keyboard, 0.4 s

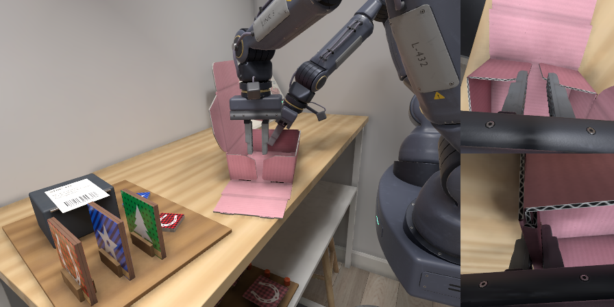R 116 264 861, -49 86 14, -27 0 -96, 10. L 50 208 624, 0 100 0, -98 0 22, 22. Base. Camera 303, -2 33 94, 100 6 0

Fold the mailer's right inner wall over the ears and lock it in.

R> f14 s1 x1 L> a14 f5 s53 q25 x6
